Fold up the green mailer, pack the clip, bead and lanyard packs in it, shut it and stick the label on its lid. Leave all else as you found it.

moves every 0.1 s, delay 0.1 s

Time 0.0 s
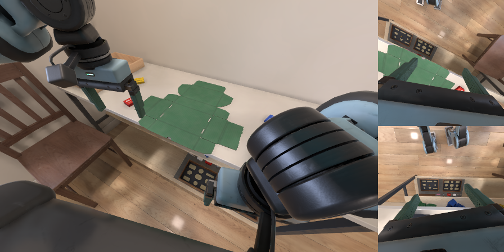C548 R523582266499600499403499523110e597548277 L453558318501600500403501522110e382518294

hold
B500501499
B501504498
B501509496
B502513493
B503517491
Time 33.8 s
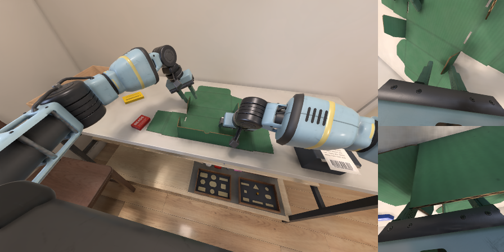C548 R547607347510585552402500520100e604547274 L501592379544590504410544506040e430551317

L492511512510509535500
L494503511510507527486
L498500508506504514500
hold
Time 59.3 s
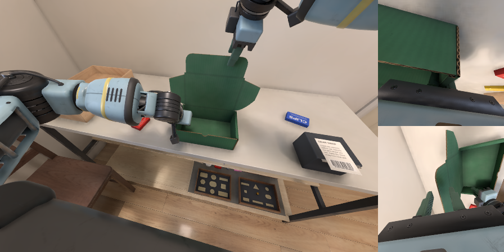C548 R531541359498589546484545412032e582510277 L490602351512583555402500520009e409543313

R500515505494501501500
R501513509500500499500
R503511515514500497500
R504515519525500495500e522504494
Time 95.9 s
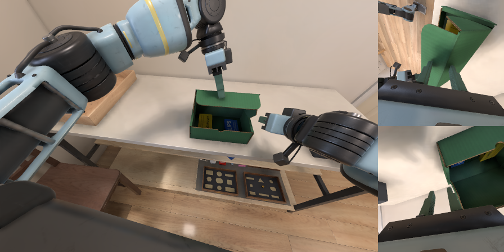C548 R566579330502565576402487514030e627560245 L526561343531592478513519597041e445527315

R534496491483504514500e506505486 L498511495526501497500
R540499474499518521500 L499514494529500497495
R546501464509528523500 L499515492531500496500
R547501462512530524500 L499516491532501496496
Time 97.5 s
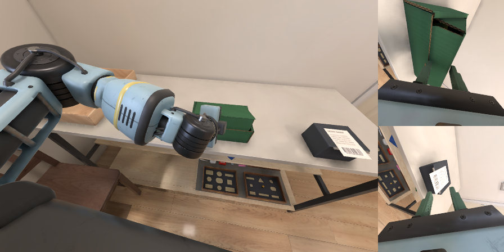C548 R626577291514550586508413549042e631527171 L524582333543561567509424565050e428537316

L498511490468500504500e496514500
L499511492474500503500e499506500
L500511494481500502500e501504500
L500514496486500502500
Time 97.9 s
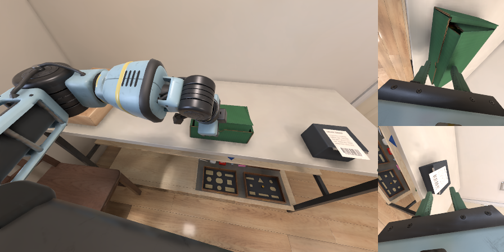C548 R626577291514550586508413549042e631527171 L524586329539585534512458590050e426541316

R500499500 L500512498491500501500
L500512499
L500510500
L500506500
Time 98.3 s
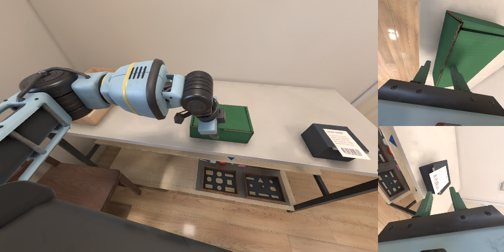C548 R626577291514550586508413549042e631526171 L524590328538589525512469594050e427543316

L500503500499500500500
L500494501
L500482501499500501460
L497477507498489499460
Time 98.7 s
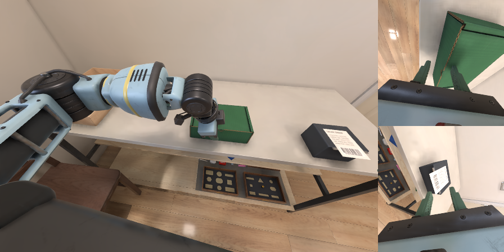C548 R626577291514550586508413549042e631526171 L524590328538589524512469594050e427544316

L492483513496473496460e500490500
L488488519494462494470e501492500
L487489520493458494500e503494500
L487489519493458494500e505494500
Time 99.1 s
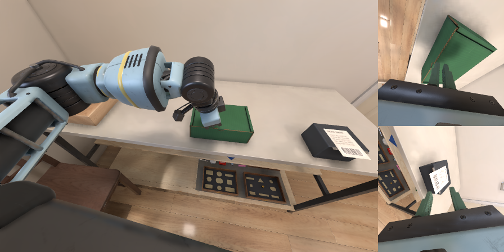C548 R626577291514550586508413549042e631526171 L520582334531589532471477593000e427539316

L488489518493459494500
L488489519493458494500
L488489519493458495500
L487489519493459495500e510493500
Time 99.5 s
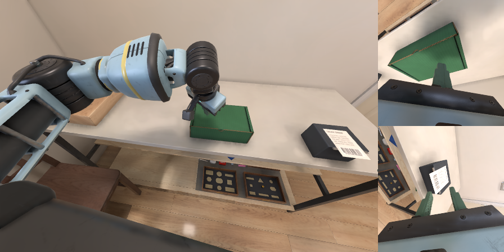C548 R626577291514550586508413549042e631526171 L515578343517591537420491560000e431537316

L487490519493459494500e511491500
L490493513495469496500e508496500
L496496506498486498500
hold
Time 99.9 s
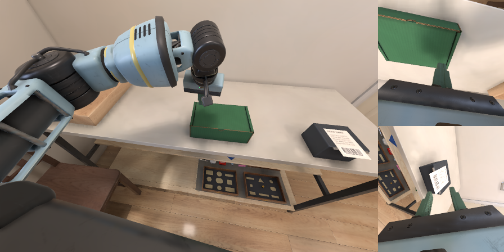C548 R626577290514550586508413549042e631526170 L510573349505594533401500514000e434535316

hold
R500503501
R500516507
R501528514500499500500
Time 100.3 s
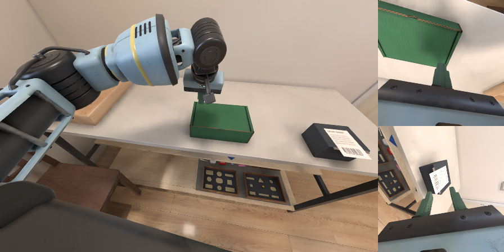C548 R626577291514550586507413549042e631526171 L510573349505594534401500513000e434535316

R502526519
R502516521
R502506521
R503501519500500501460
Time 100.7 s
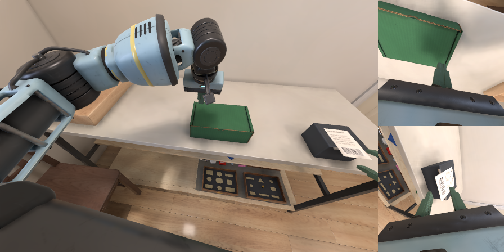C548 R626587298513550586507413549042e635534179 L510573349505594534401500513000e434535316

R502500512500500501460
R501500504500500500460
hold
hold
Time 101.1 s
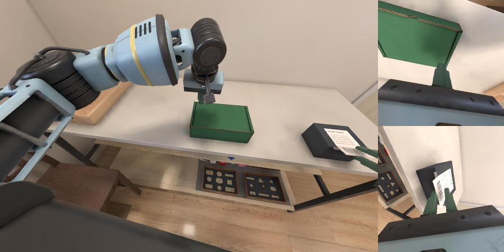C548 R627587303512550586508413549011e637538184 L510573349505594534401500513000e434535316

hold
R499502499
hold
R499500499
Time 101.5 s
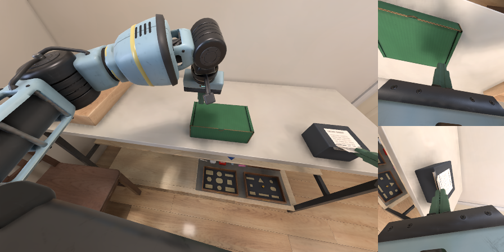C548 R627587304513549586507413549000e637538184 L510573349505594534401500513000e434535316

R499493497
R498483494
R498475490
R498471488
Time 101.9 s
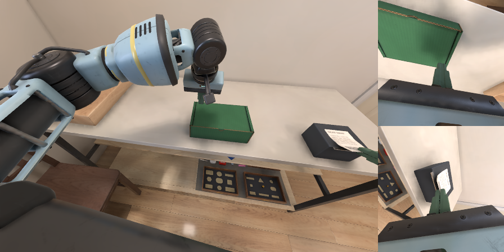C548 R627582302513550586507413549000e636534181 L510573349505594534401500513000e434535316

R498466485499500500500
R494463485499499500500
R480471497500491500500
R465483512500482500500
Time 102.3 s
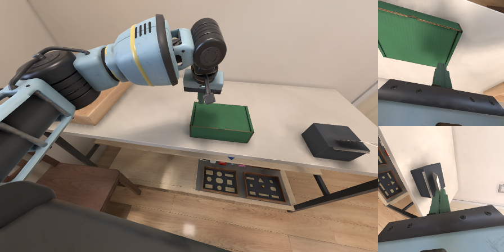C548 R626569297513550586507414550000e633528174 L510573349505594534401500513000e434535316

R455493524500477500500
R448499530500474500500
R447501532500472500500
R447501531500472500500
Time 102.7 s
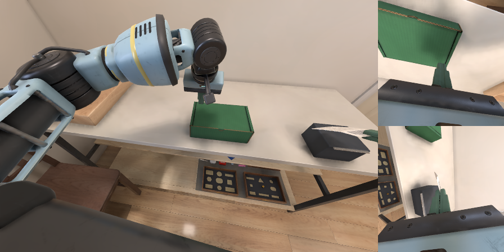C548 R608564305486550585492413549000e637533184 L510573349505594534401500513000e434535316

R447500531500472500500e504546559
R446500531500472500500e497541564
R446499531500473500500e490536567
R446501531500473500500
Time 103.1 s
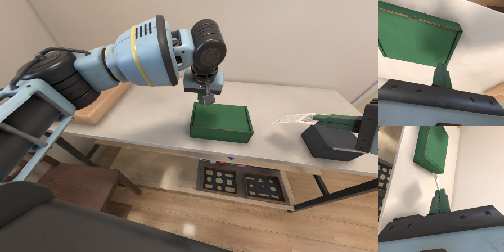C548 R585565319452550572473413542000e639553209 L510574349505594534401500513000e434535316

R447500532501472500500
R447500532501473500500
R447500531500473500500
R447500531500473500500
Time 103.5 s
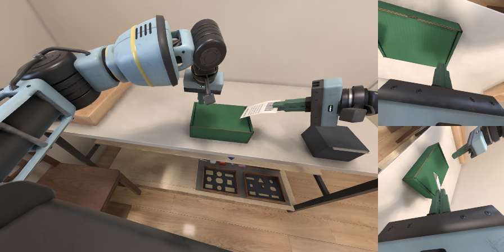C548 R562565333428550548458413527000e628565240 L510574349505594534401500513000e434535316

R450500530500475500500
R453500528500477500500e448487556
R468500519500484500500e462487536
R486500508
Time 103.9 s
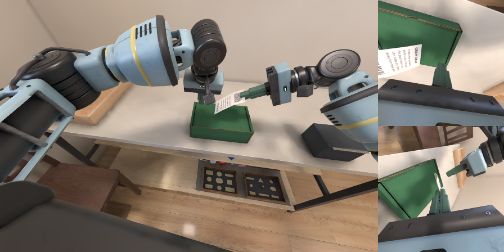C548 R540565346415550516451413510000e607564267 L510574349505594534401500513000e434535316

hold
hold
R502513500
R502526500
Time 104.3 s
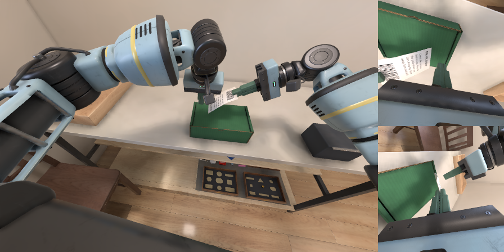C548 R536565348414550511450414507000e603562271 L510573349505594534401500513000e434535316

R504531500
R505527500 L502502500
R507525499 L514510499
R508523499 L525519498
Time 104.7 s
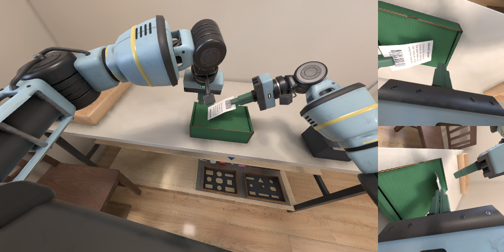C548 R537576348414550512450414507000e603568268 L511574349505594534401500513000e434535316

R509519499 L526523499
R506513499 L519521500501500500500
R502507500 L511517500
L505515499
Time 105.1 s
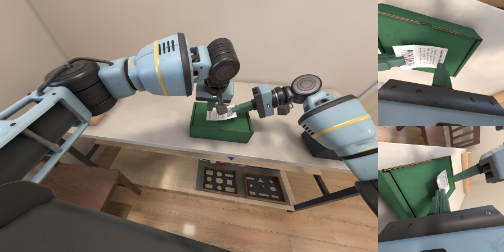C548 R541585347414550512450414507000e604572266 L520582349504594534401500513000e443540316

L502515499
R500500500500500500516 L501513500
L501508500
R500500500
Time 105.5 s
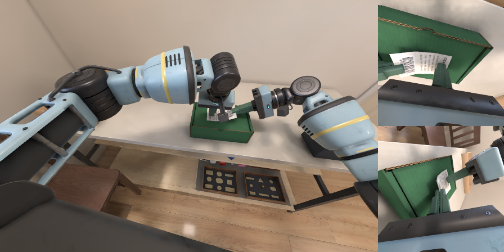C548 R541585347414550512450414507007e604572266 L522588349505594534401500513000e444543316

hold
R502500500
R509499499
R518498498e509495495
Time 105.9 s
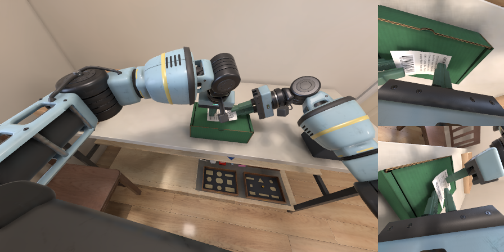C548 R541585347414550512450414507016e604572266 L522588349505594534401500513000e445543316

R528496497e513493493
R536495496500500500484e513494492
R539501495e512497491
R537509495e510499491
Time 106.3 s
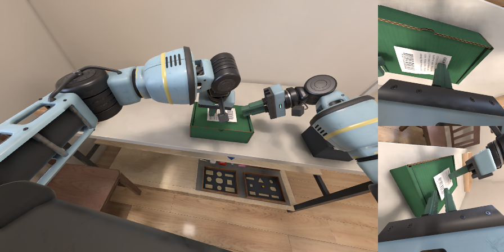C548 R554583345414550512450413507005e610569262 L522588349505594534401500513000e445543316

R524519497e505504493
R510524499
R500523501
R496518502 L501504500
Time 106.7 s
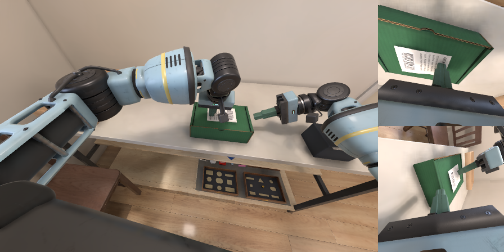C548 R563590344414550512450413507000e611571261 L522588349505594534401500513000e445543316

R496510501 L506504499
L512504498e510498498
L518504498
L522504497
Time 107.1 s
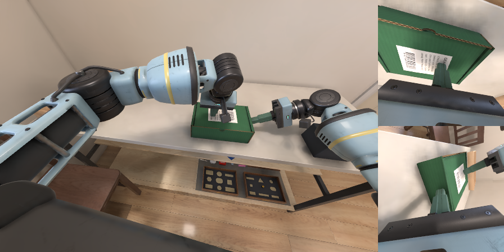C548 R562595344415551512450414507000e610573261 L525589348504594534401500513000e449542315

R498501500 L524504496
L525504496
L526504496
L524504497
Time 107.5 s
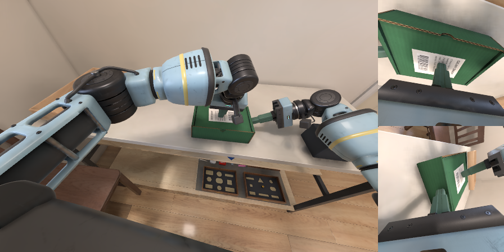C548 R562595344415551512450414507000e610573260 L533589347504594534401499513000e456543314

L521504497
L520502497
L512494498
L504486500
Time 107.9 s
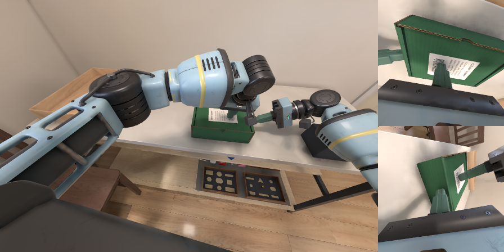C548 R562596344415551512450414507000e610573260 L541589346503594534401499513000e465543311

L499487501
L499495500e500494501
L500499500
hold
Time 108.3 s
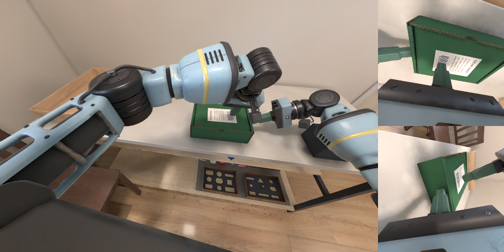C548 R561595344414550512450414507000e610573260 L542584346505594534401500513000e465540310

hold
hold
R514483497501500500540 L484487499500500500540
R526467493501501498540 L467475498500500500540
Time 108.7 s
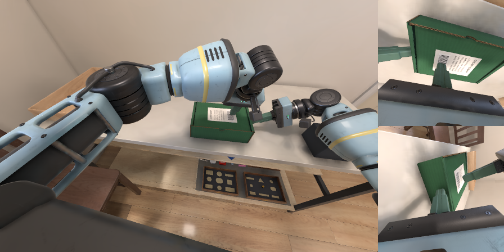C548 R562595344414550512450414507000e610573260 L542584346505594534401500514000e465539310

R529458488502504491540 L457472498500500500540
R526460483503507485540e530474476 L456477496499500500540
R526460480504509483500e530472473 L454481495499500500529
R523462481504508484500e524474476 L453485493
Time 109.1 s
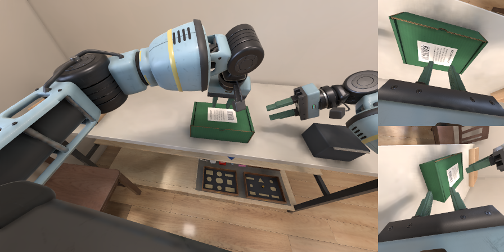C548 R573579339422560518441420508049e620565254 L526574345505594534401500514045e448535315

R514476488503505490500 L451487493
L451487493e453493498
L452487494
L456488494
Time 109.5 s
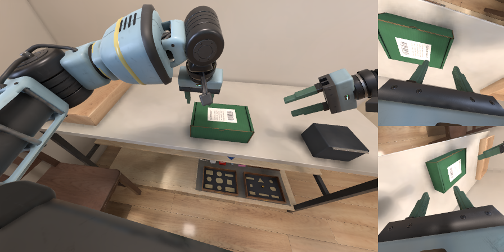C548 R580569334434570527430430510061e626558247 L505568342505594534401500514060e428534316

L472494496
L490497499
hold
hold
